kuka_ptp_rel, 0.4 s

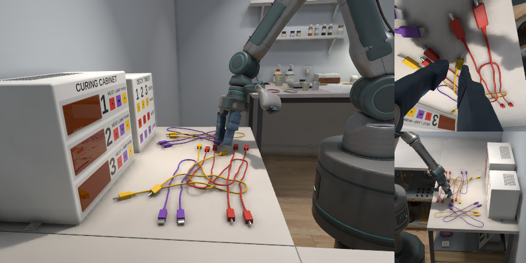R joints -15 16 129 43 30 -82, 437 198 45, 9 37 -92, -87 47 11, 22. Torso joints 38. Base. Camera 164 904 314, 45 -84 -30, -88 -47 -3

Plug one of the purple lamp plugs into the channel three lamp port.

PTP_REL {A1 3.05, A2 5.60, A3 -12.79, A4 -6.90, A5 6.30, A6 6.79}
GRIP(27.2)
